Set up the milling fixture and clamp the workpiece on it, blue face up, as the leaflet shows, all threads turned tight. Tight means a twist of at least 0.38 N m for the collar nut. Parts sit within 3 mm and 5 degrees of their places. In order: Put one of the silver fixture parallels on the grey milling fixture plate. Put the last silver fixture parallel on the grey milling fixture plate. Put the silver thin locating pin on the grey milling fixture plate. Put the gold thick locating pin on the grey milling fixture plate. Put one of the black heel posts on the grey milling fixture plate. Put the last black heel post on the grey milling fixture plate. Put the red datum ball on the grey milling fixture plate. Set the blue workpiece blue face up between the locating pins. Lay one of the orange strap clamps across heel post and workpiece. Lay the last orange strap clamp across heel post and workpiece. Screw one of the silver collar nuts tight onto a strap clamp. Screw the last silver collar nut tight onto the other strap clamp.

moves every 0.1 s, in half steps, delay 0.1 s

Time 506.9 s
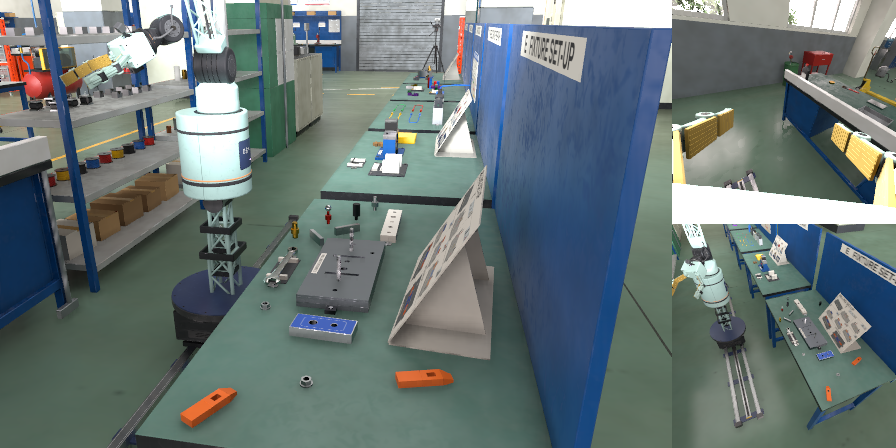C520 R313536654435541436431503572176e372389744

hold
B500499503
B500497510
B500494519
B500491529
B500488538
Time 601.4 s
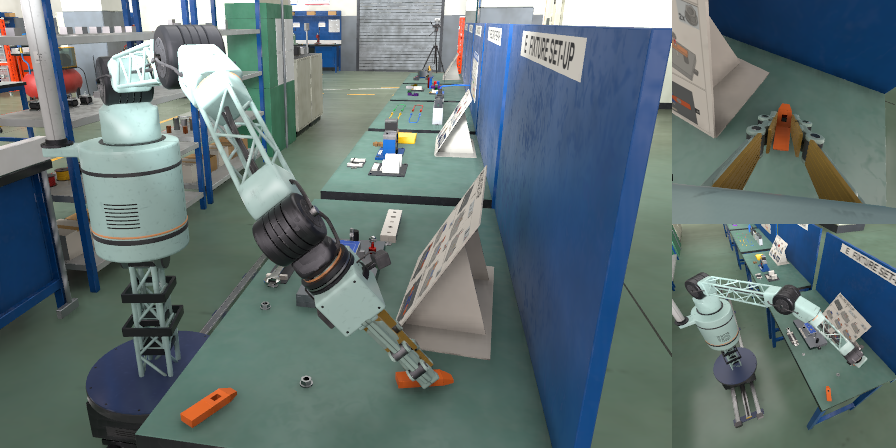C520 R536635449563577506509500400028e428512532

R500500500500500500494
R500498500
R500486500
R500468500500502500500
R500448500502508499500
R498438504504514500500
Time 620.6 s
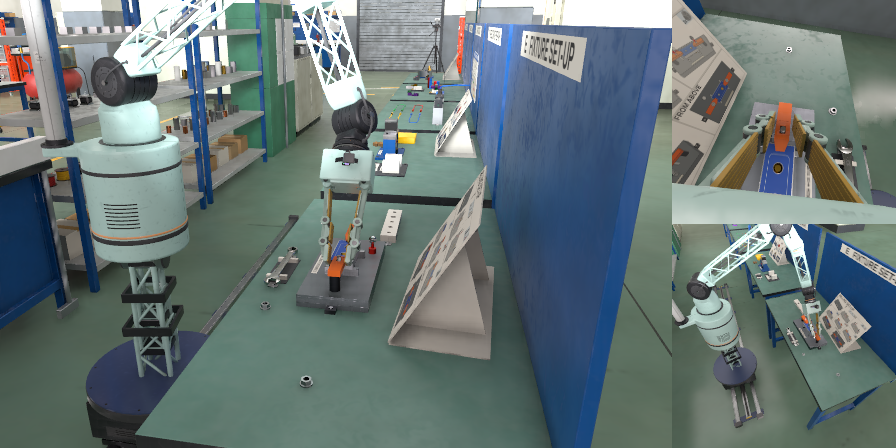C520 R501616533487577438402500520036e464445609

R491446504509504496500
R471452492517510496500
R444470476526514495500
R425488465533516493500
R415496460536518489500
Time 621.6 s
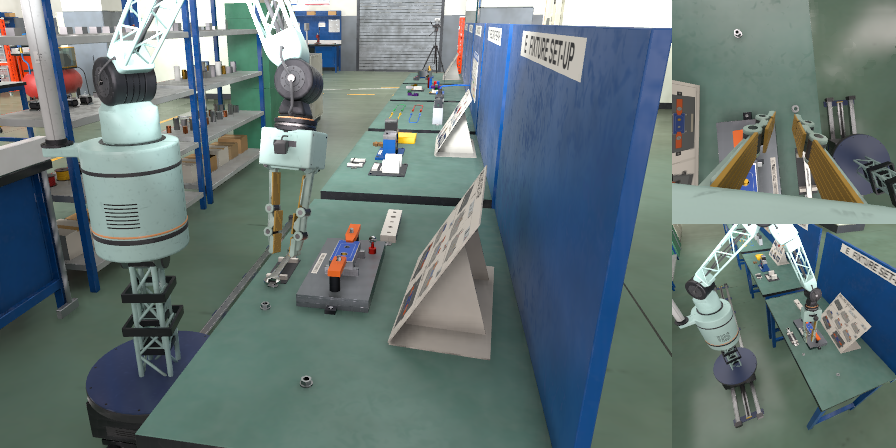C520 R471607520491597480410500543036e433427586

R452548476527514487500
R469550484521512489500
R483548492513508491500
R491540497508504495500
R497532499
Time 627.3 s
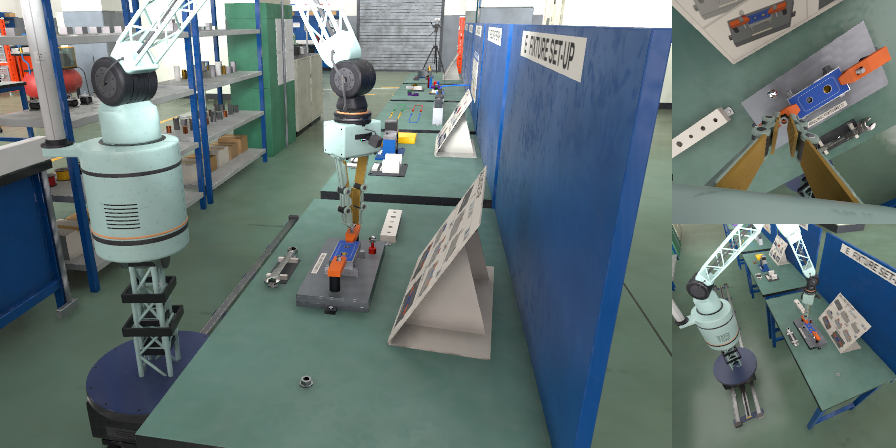C520 R510611576500600500421500438016e451429609

hold
hold
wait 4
R502504499
R502508499
R500510500
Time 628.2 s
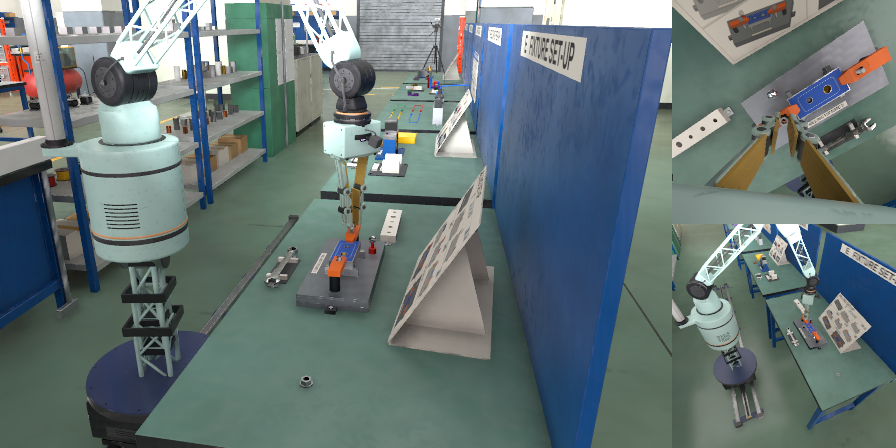C520 R510611576500600500421500438016e452429609

R500508500
R500506500
R500506500
R500506500
R500508500500506500500
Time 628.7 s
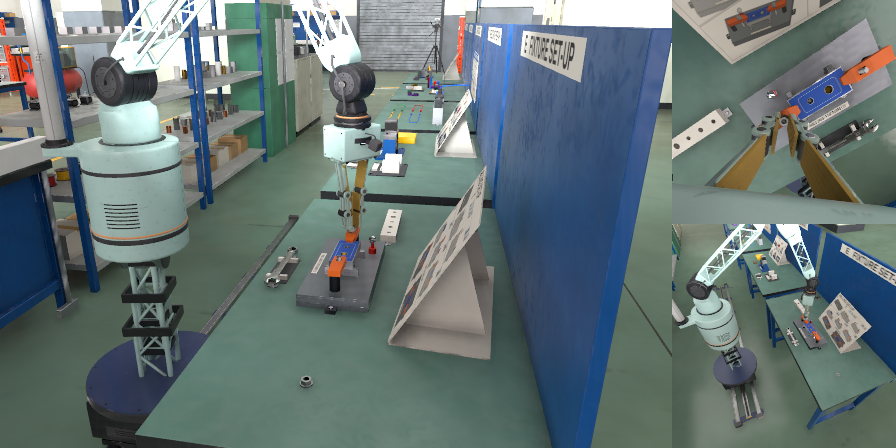C520 R510613576500600500421500438016e453431608

R500508500500534500500
R500508500500564500500
R500508500500578500500
R500508500500580500500
R501508502500580500500
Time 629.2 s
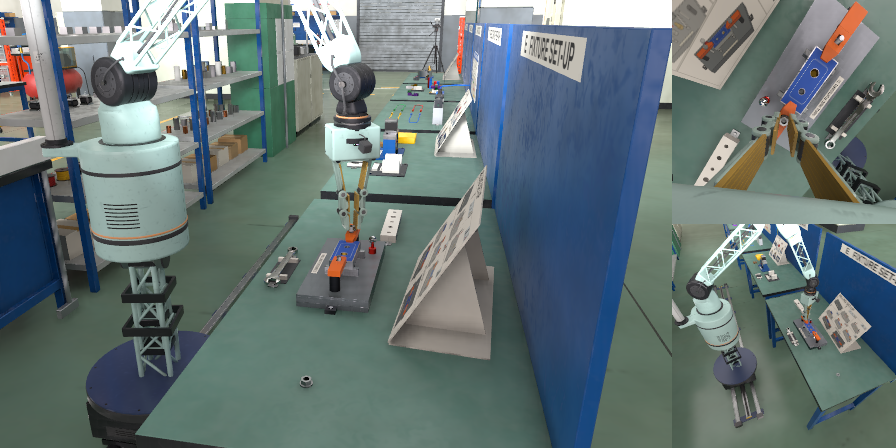C520 R510613576500600500400500490016e453431608

R501508502500580500500
R500508500500580500500
R500508500500580500500
R500508500500580500500
R503508501500580500500
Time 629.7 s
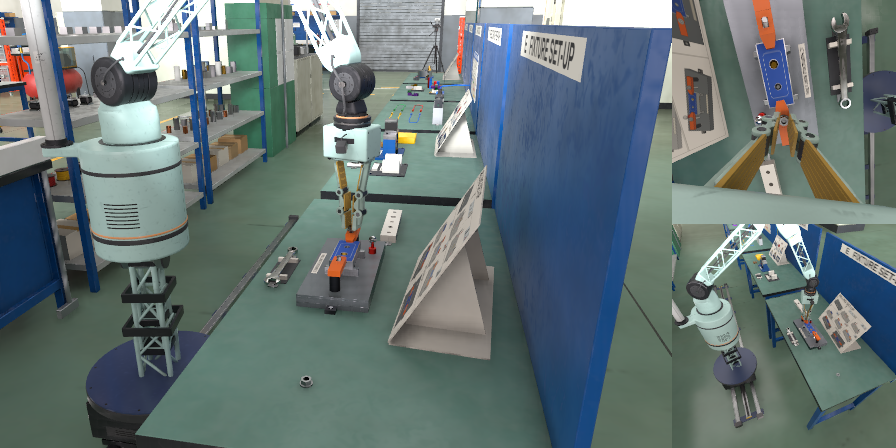C520 R510613576500600500422500562016e453431608

R503506501500580500500
R503506501500580500500
R502506499499580498500
R502506499500580500500
R503506501500580500500
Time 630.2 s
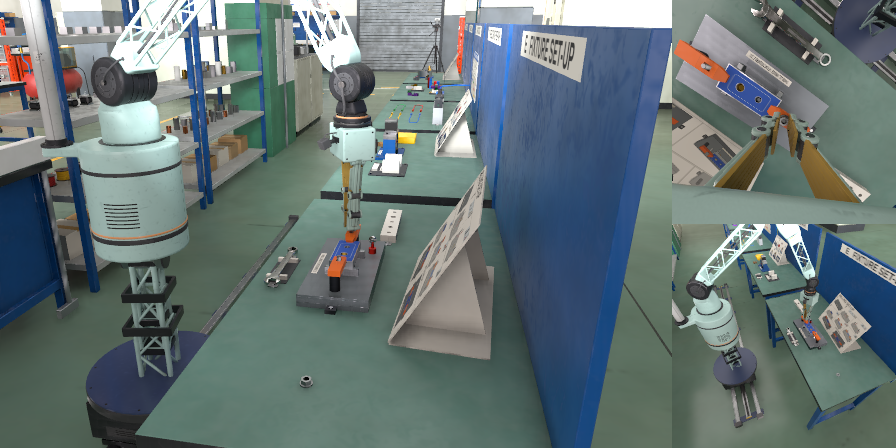C520 R510613576500600500487500599016e453431608

R503506501499580498500
R502506499499578498500
R502506499500580500500
R502506499500580500500
R502506499500580500500
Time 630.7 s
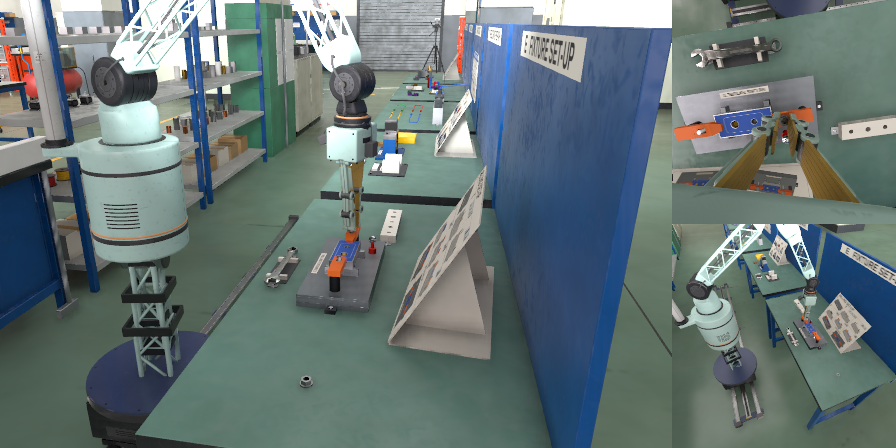C520 R510613576500600500560500580016e453431608

R502506499500580500500
R502506499499580498500
R502506499500580500500
R502506499500580500500
R502506499499580498500
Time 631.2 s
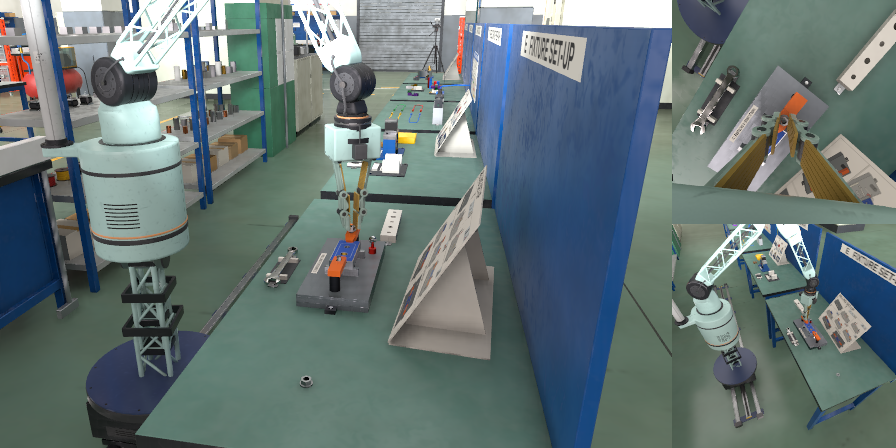C520 R510613576500600500599500516016e453431608

R502506499499580498500
R502504499500580500500
R502504499500580500500
R502504499500580500500
R502504499500580500500
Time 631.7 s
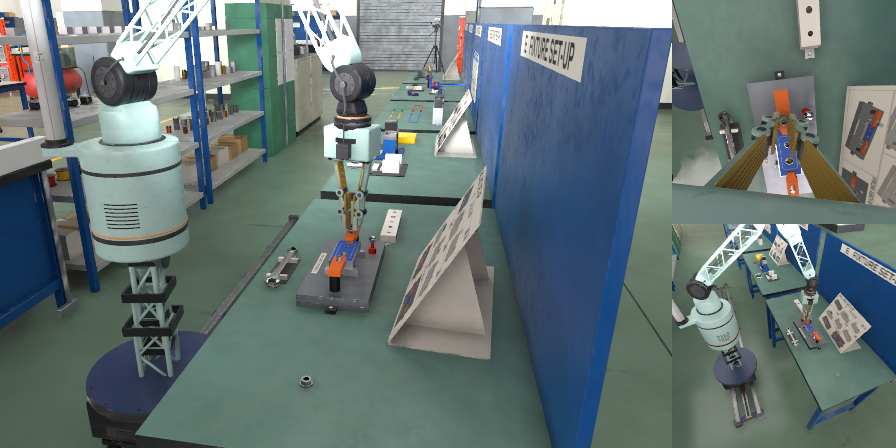C520 R510614576500600500582500443016e453431608

R502504499499580498500
R500504500499580498500
R500504500500580500500
R500504500500580500500
R500504500500580500500
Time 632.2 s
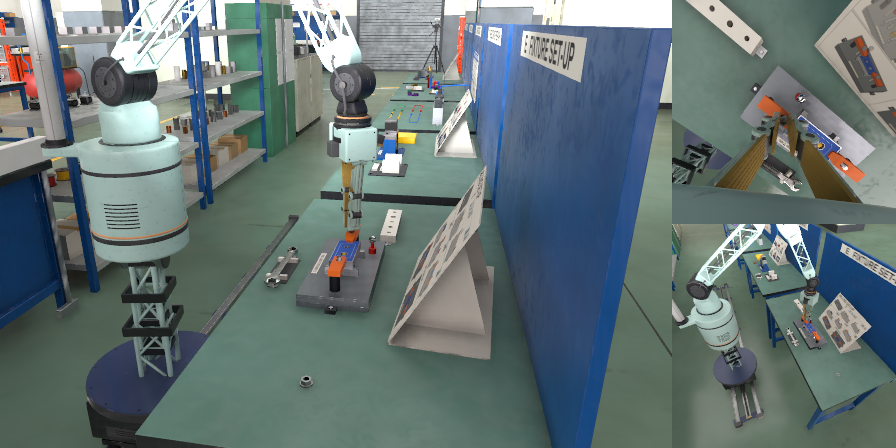C520 R510614576500600500519500402016e453431608

R500504500500580500500
R500504500500570500500
R500504500500540500500
hold
hold
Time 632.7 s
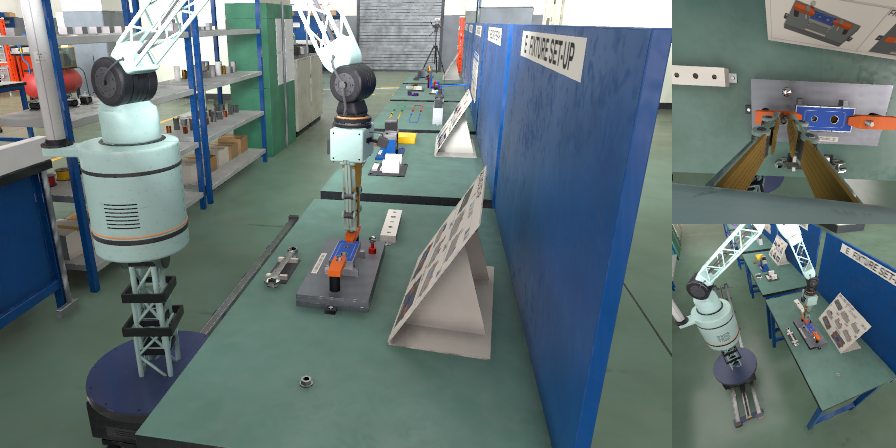C520 R510614576500600500471500404016e453431608

R500504500500500500510
R500504500500500500509
hold
hold
hold
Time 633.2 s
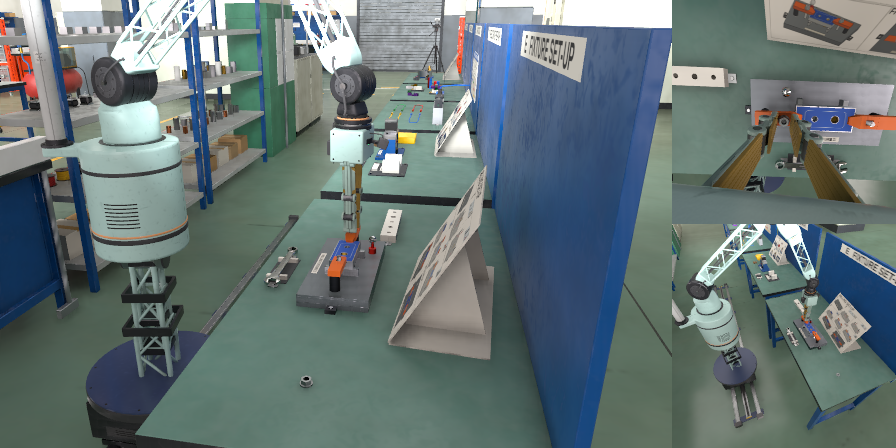C520 R510614576500600500471500404025e453432608

R500500500500476500500
R500500500500442500500
R500500500500422500500
R500500500500418500500
R500500500500420500500
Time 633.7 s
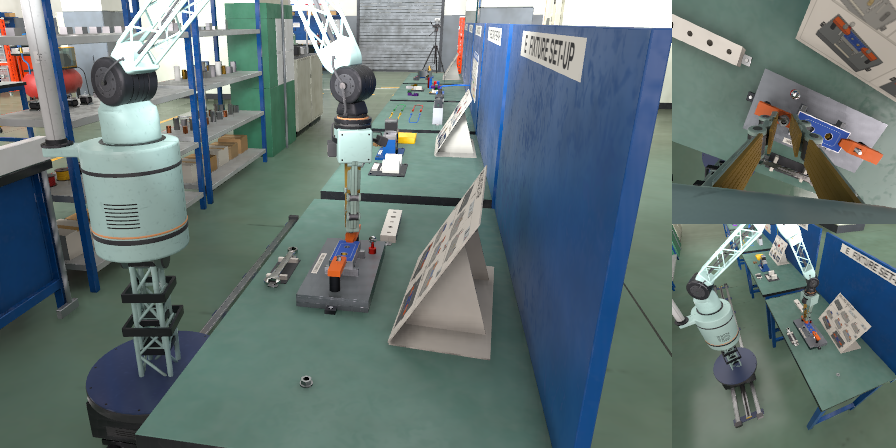C520 R510614576500600500524500403025e453431608

R500500500500422500500
R500500500500420500500
R500500500500420500500
R500498500500420500500
R500500500500420500500
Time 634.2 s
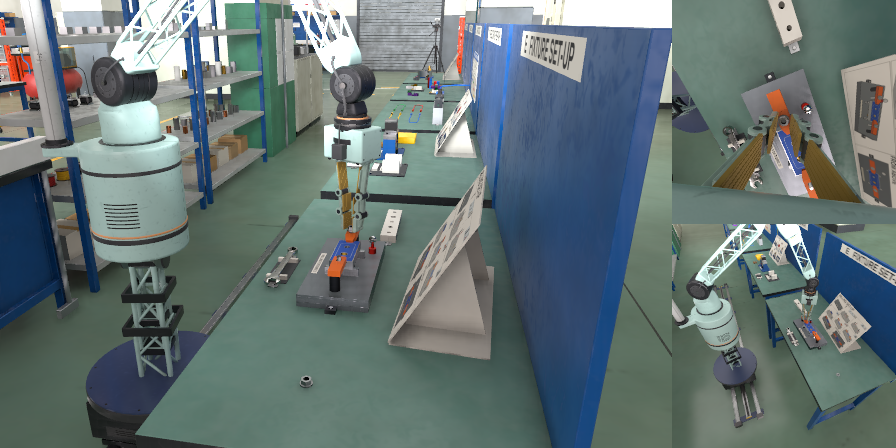C520 R510614576500600500585500448025e453431608

R500500500500422500500
R500500500500422500500
R500500500500420500500
R500500500500420500500
R500500500500420500500
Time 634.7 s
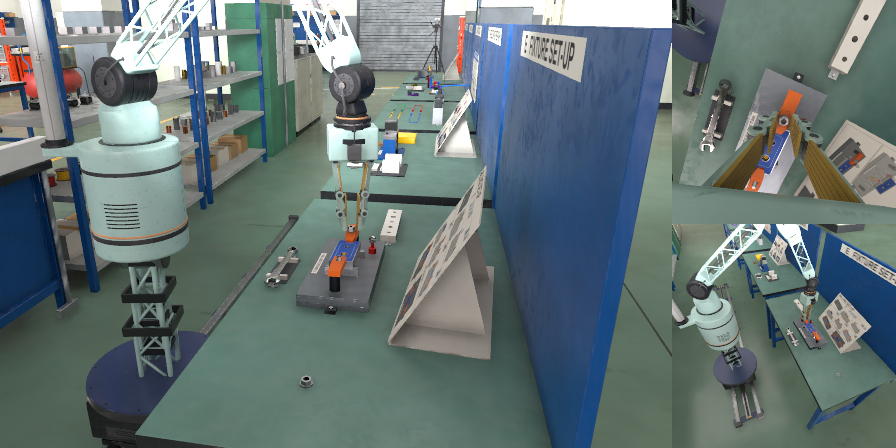C520 R510614576500600500597500522025e453431608

R500500500500422500500
R500500500500420500500
R500500500501420502500
R500500500500420500500
R502500499500420500500
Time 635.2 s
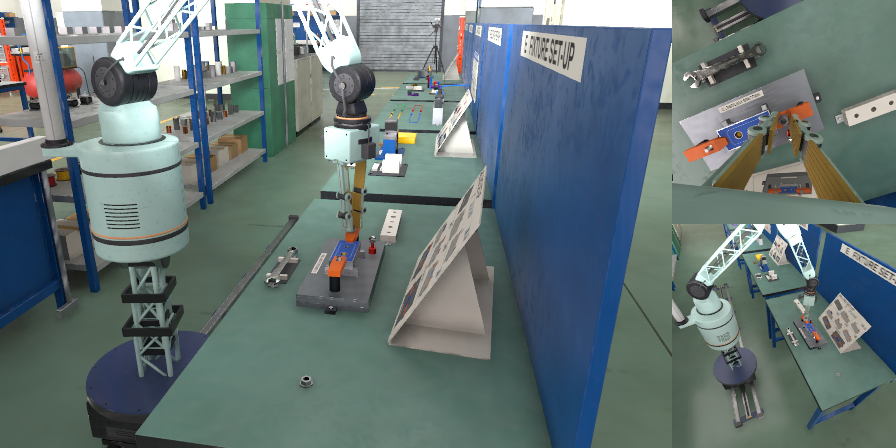C520 R510614576500600500554500584025e453431608

R500500500500422500500
R500500500500422500500
R500500500500420500500
R500500500500420500500
R500500500500420500500
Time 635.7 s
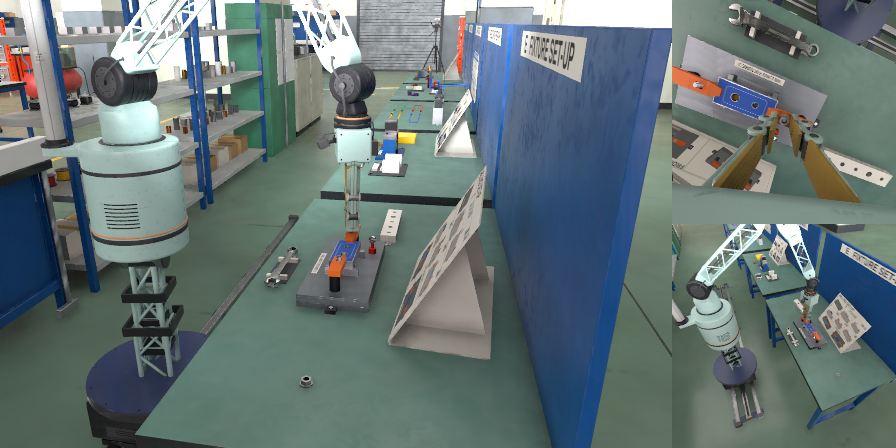C520 R510614576500600500479500598025e453431608

R500500500500420500500
R500500500500420500500
R500500500500420500500
R500500500500422500500
R500500500500422500500
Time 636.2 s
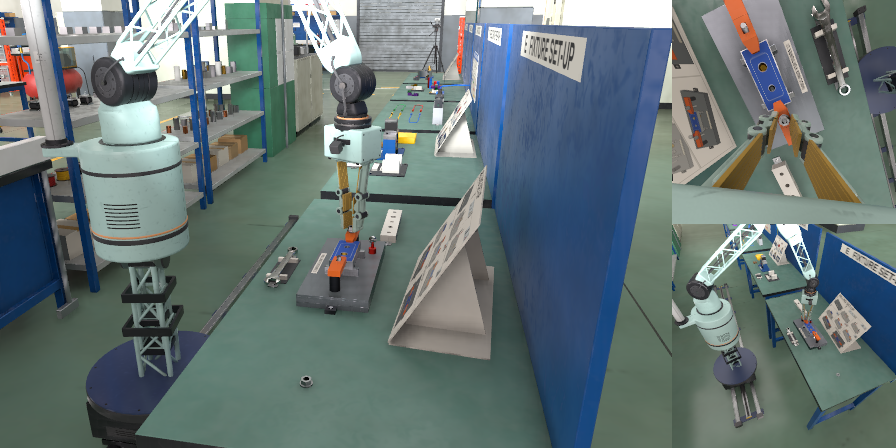C520 R510614576500600500421500561025e453431608

R500500500500420500500
R500500500500420500500
R500498500500420500500
R500500500500428500500
R500500500500460500500
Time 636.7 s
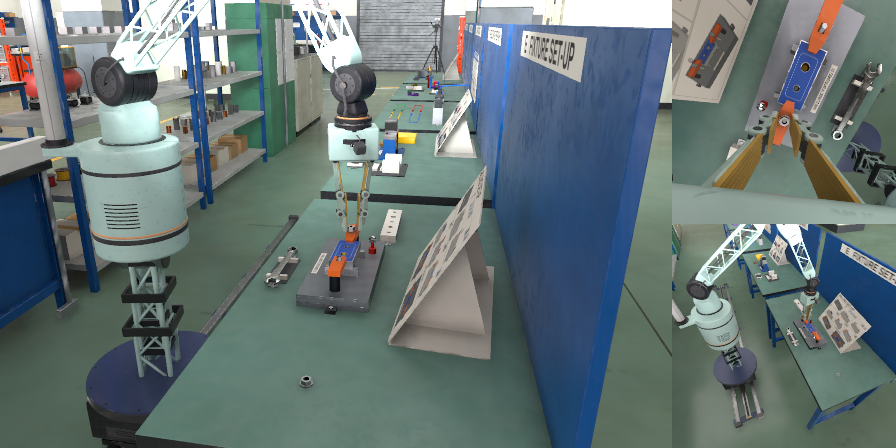C520 R510614576500600500402500482025e453431608

R500500500500488500500
hold
hold
R500500500500502500484
hold
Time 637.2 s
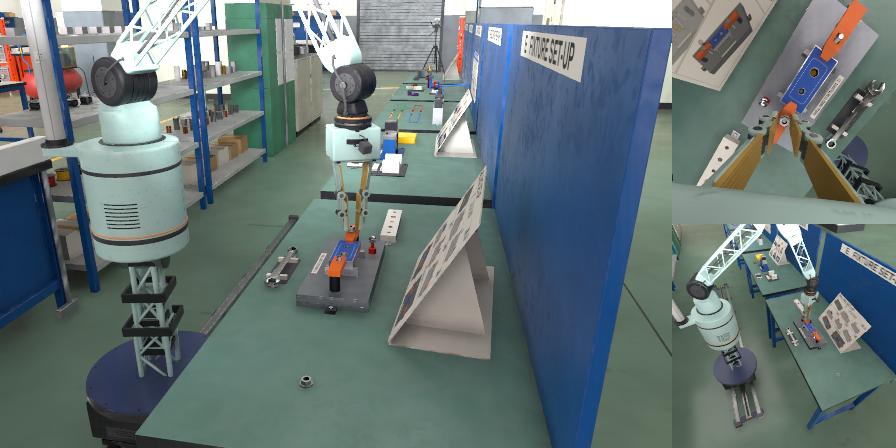C520 R510614576500600500403500477024e453431608

hold
hold
hold
hold
R500500500499508498500
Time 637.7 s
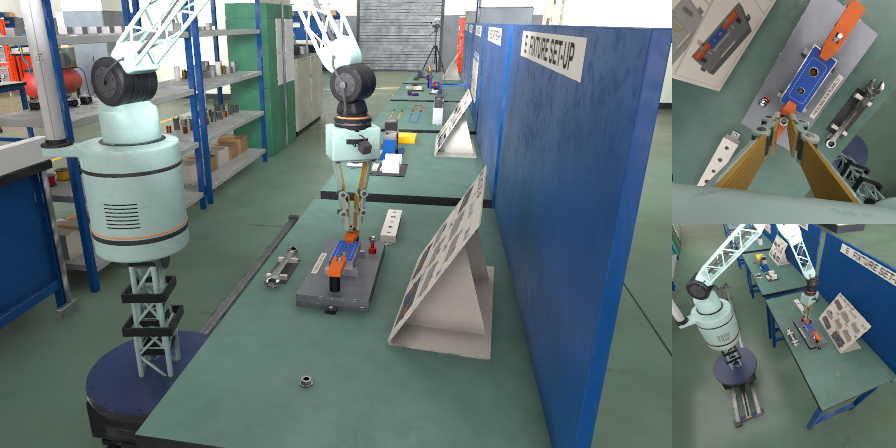C520 R510614576499600500403499477016e453431608

R500500500499538498500
R500500500500566500500
R502500499502578499500
R500500500502580499500
R502500499500580500500
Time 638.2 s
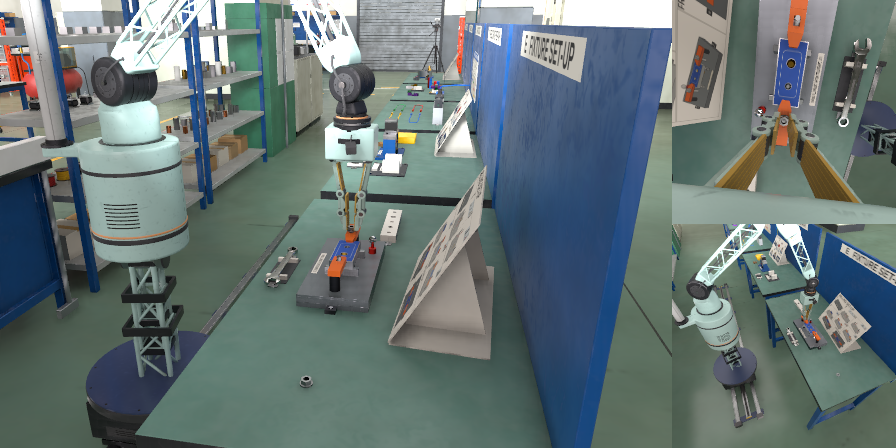C520 R510614576500600500407500536016e453431608

R503500501500580500500
R503500501500580500500
R502500499500580500500
R502500499500578500500
R502500499500580500500
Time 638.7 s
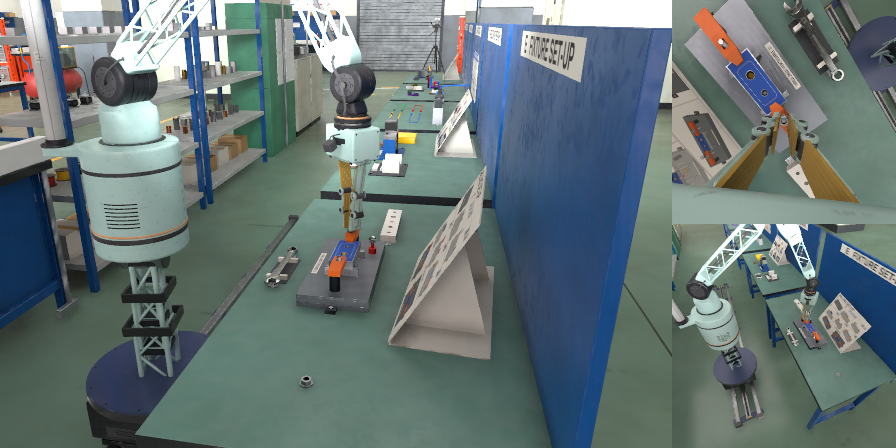C520 R510614576500600500452500587016e453431608

R502500499499580498500
R502500499499580498500
R502500499500580500500
R502500499500580500500
R502500499499580498500
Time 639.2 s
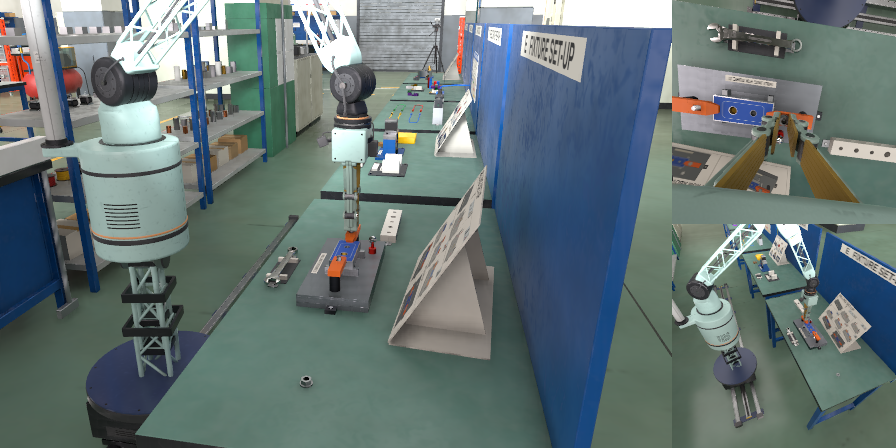C520 R510614576500600500534500594016e453431608

R502500499499580498500
R502500499500580500500
R502500499500580500500
R502500499499580498500
R502500499499580498500
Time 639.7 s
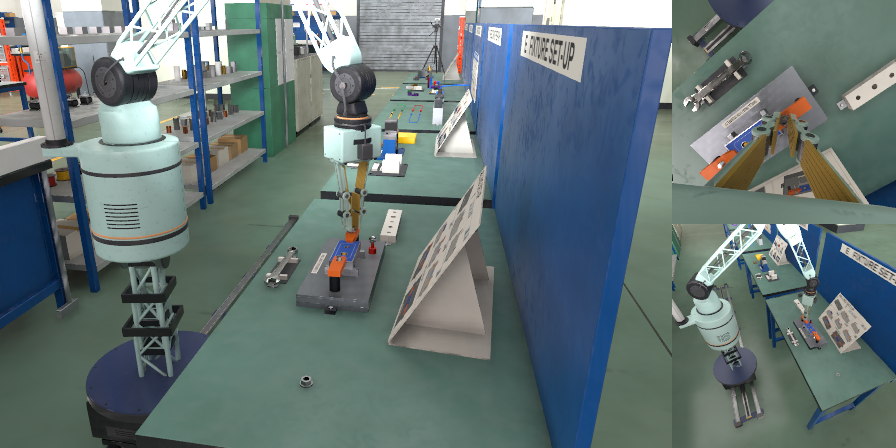C520 R510614576500600500591500542016e453431608

R502500499500578500500
R502500499500578500500
R502500499499580498500
R502500499500580500500
R502500499500580500500
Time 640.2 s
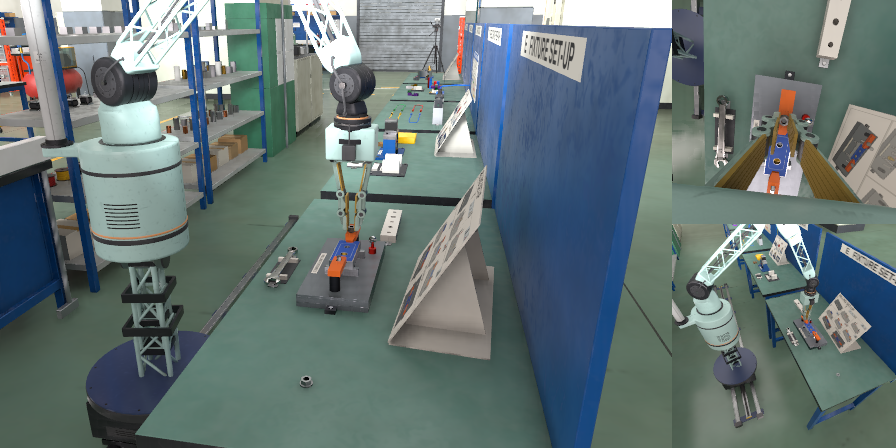C520 R510614576500600500594501467016e453431608

R502500499499580498500
R502500499499580498500
R502500499500580500500
R500500500500580500500
R500500500499580498500
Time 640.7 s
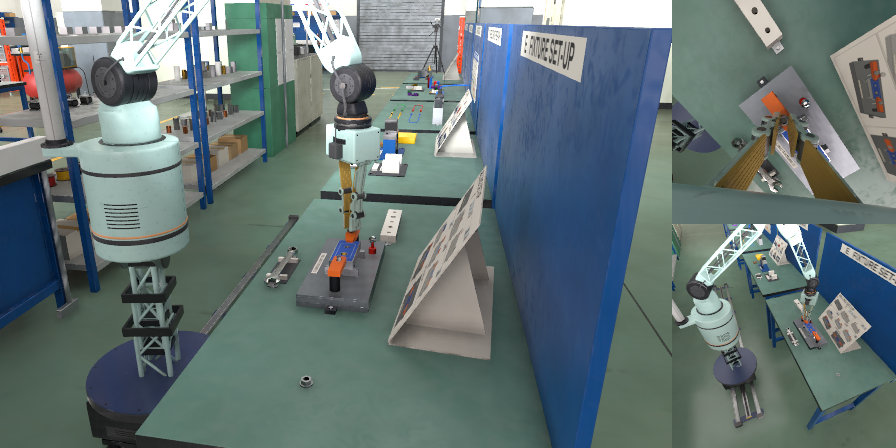C520 R510614576500600500550501414016e453431608

R500500500500580500500
R500500500500578500500
R500500500500578500500
R500500500500562500500
R500500500500528500500
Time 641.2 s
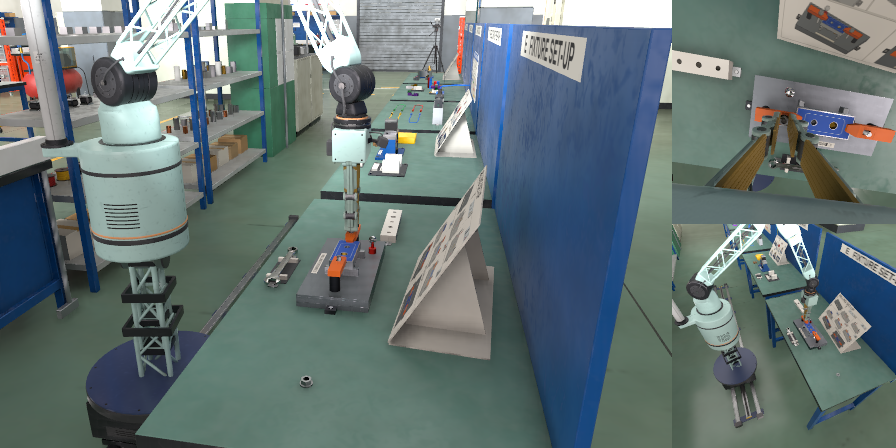C520 R510614576500600500473500404016e453431608

hold
R500500500500500500500
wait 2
R500500500500500500510
R500500500500500500509
hold
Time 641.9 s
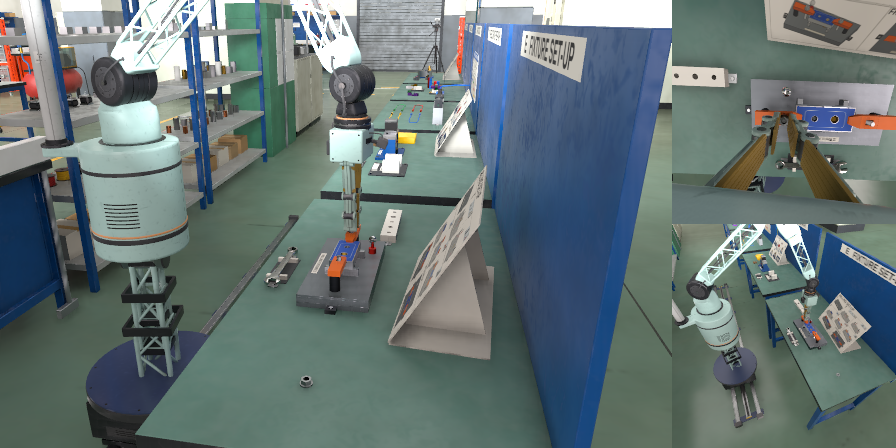C520 R510614576500600500471500404017e453431608

hold
R500500500500482500500
R500500500500448500500
R500500500500426500500
R500500500500420500500
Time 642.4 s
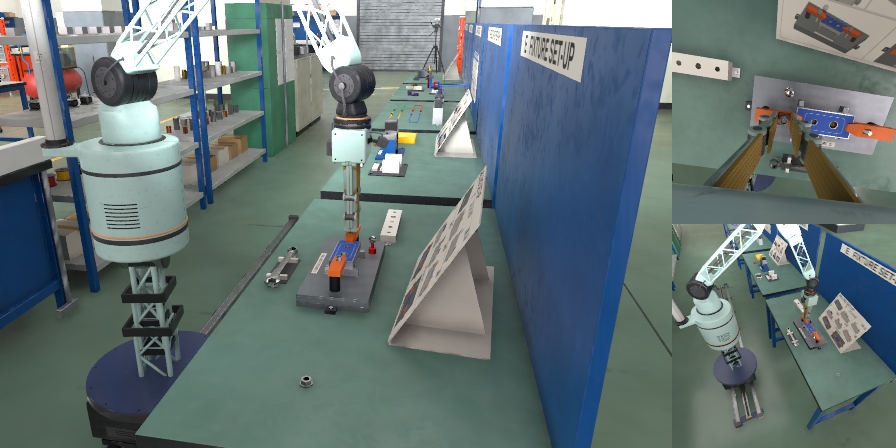C520 R510614576500600500489500401025e453431608

R500500500500420500500
R500500500500420500500
R500500500500420500500
R500500500500420500500
R500500500500420500500
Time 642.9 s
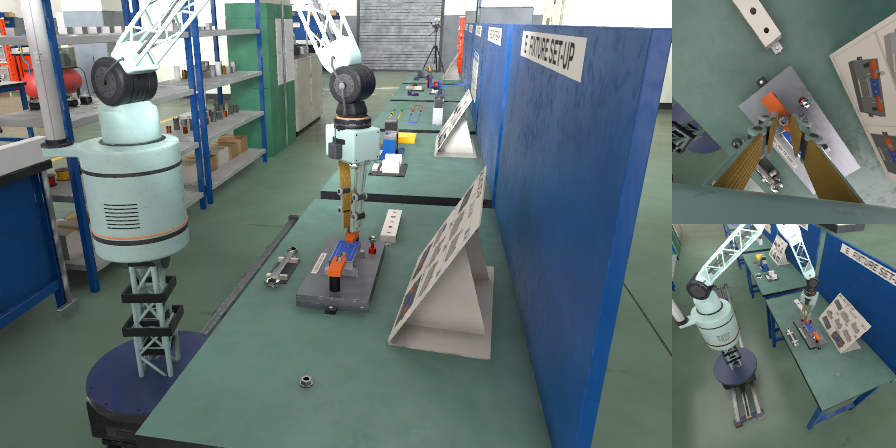C520 R510614576500600500568500427025e453431608

R500500500500420500500
R500500500500422500500
R500500500500422500500
R500500500500420500500
R500500500500420500500
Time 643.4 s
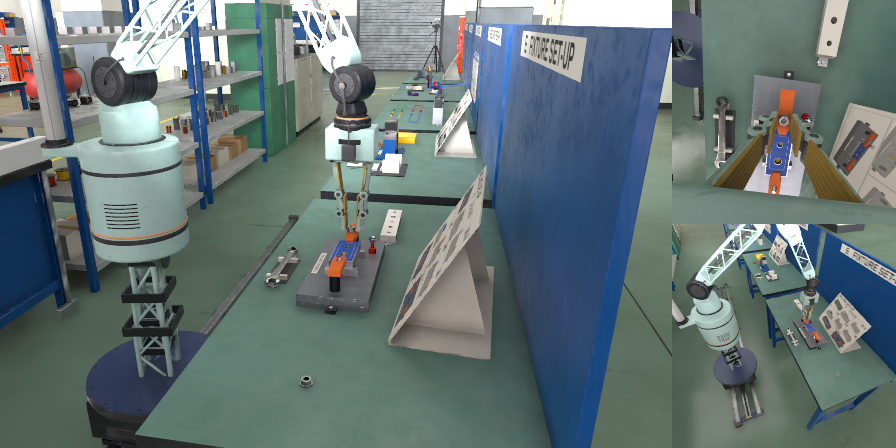C520 R510614576500600500600500496025e453431608

R500500500500420500500
R500500500500420500500
R500500500500420500500
R500500500500420500500
R500500500500420500500
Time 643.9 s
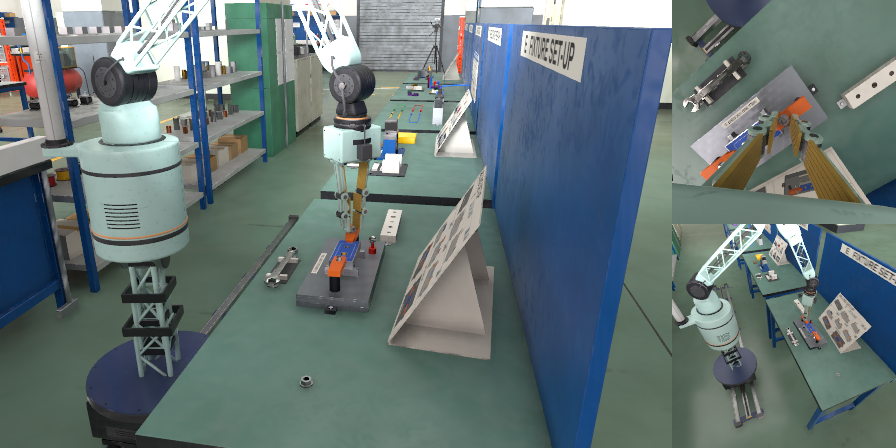C520 R510614576500600500579500561025e453431608

R500500500500420500500
R500500500500422500500
R500500500500422500500
R500500500500420500500
R500500500500420500500
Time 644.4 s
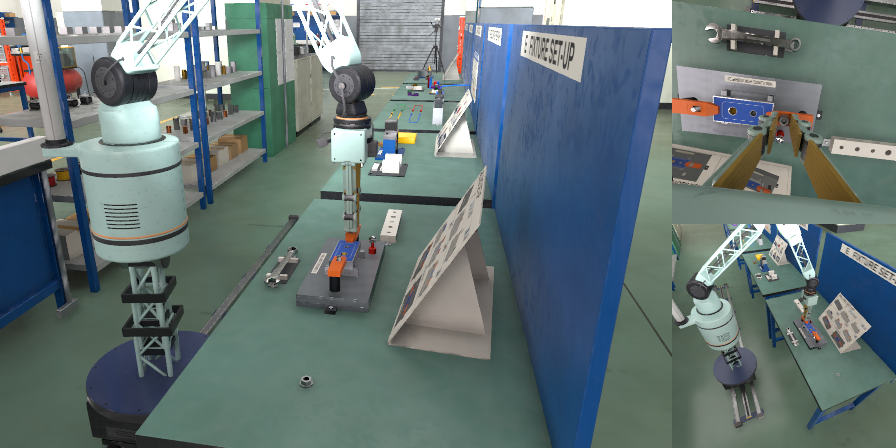C520 R510614576500600500513500599025e453431608

R500500500500420500500
R500500500500420500500
R500500500500420500500
R500500500500422500500
R500500500500422500500
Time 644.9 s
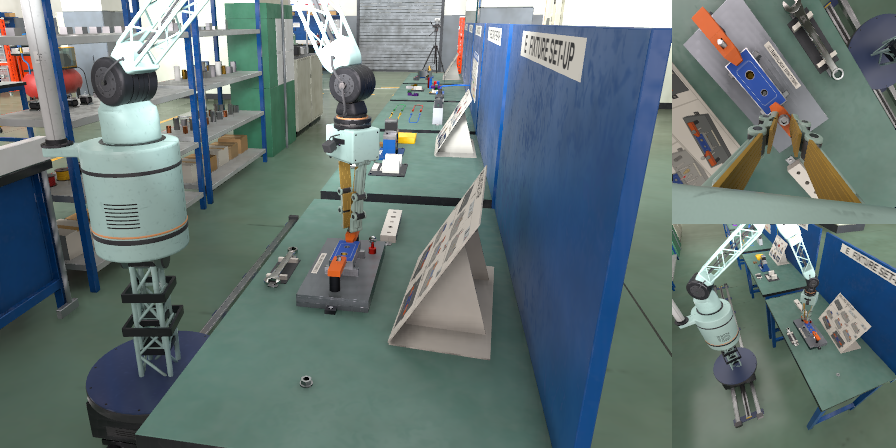C520 R510614576500600500434500575025e453431608

R500500500500420500500
R500500500500420500500
R500500500500420500500
R500500500500420500500
R500500500500424500500
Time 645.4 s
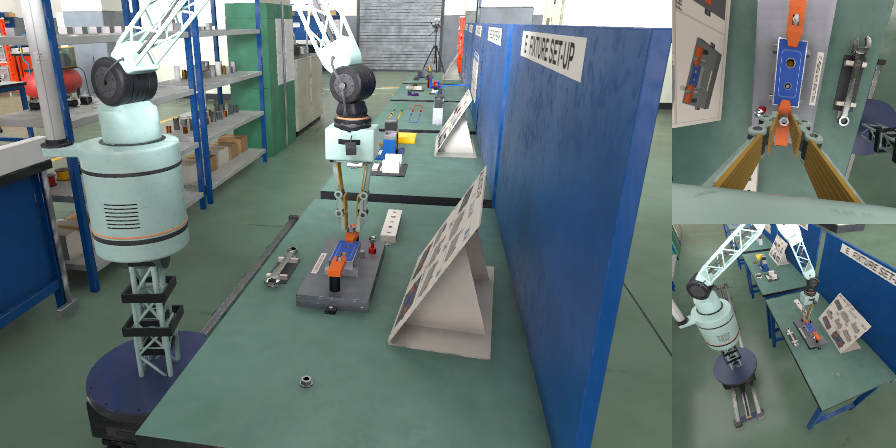C520 R510614576500600500400500506025e453431608

R500500500500452500500
hold
hold
R500500500500500500484
hold
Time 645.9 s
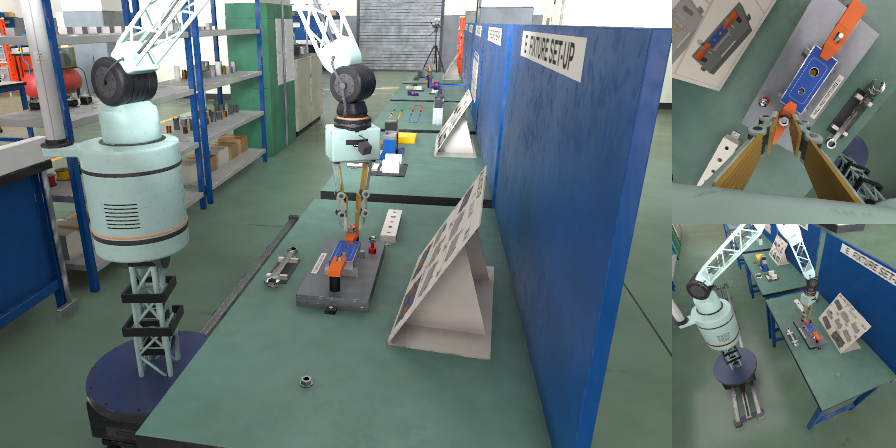C520 R510614576500600500403500477025e453431608

hold
hold
hold
hold
R500500500500504500500
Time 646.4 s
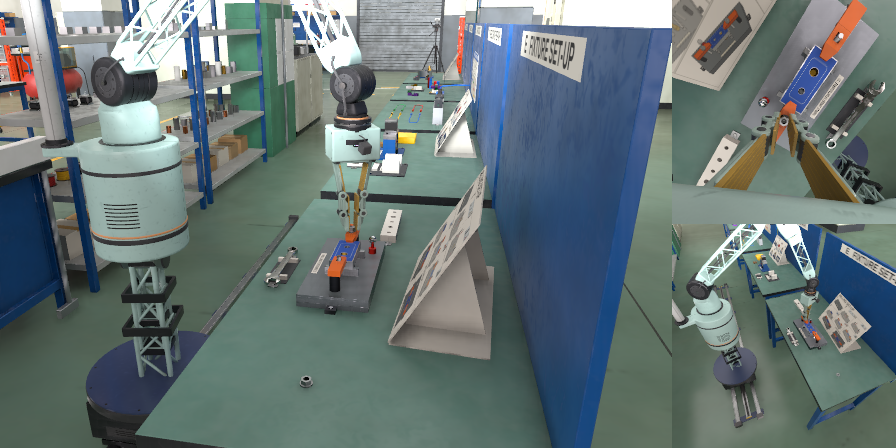C520 R510614576500600500403500477016e453431608

R500500500500532500500
R500500500500564500500
R500500500500578500500
R500500500500580500500
R502500499500580500500
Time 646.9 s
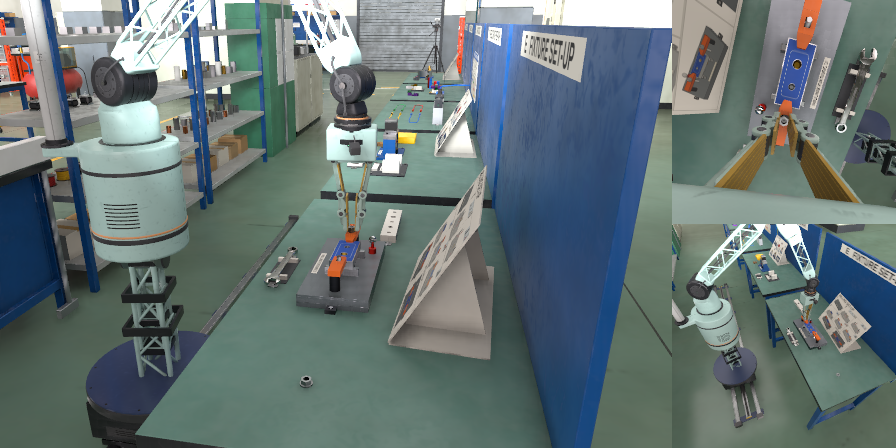C520 R510614576500600500403500525016e453431608

R502500499500580500500
R502500499500580500500
R502500499500580500500
R502500499500580500500
R502500499500580500500
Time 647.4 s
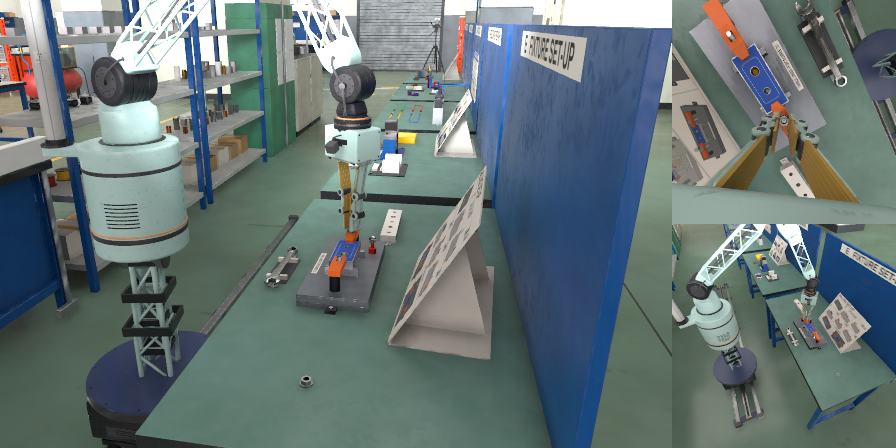C520 R510614576500600500449500586016e453431608

R502500499500580500500
R502500499500580500500
R502500499500580500500
R502500499500580500500
R502500499500580500500
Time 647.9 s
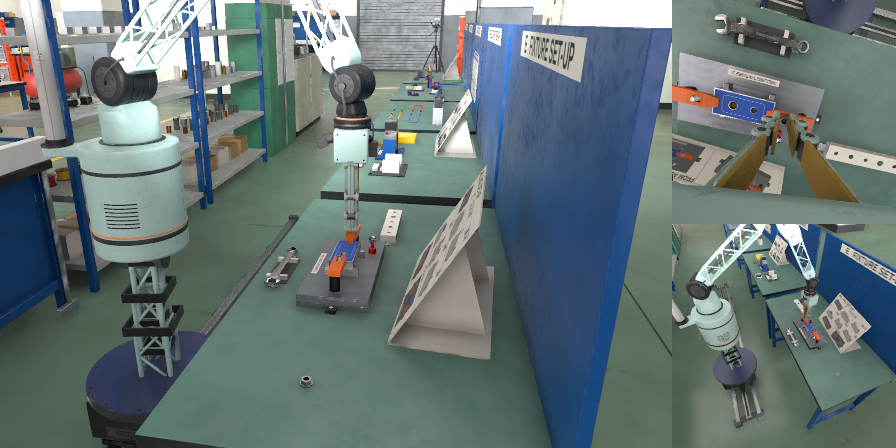C520 R510614576500600500525500597016e453431608

R502500499500580500500
R502500499500578500500
R502500499500580500500
R502500499500580500500
R502500499500580500500
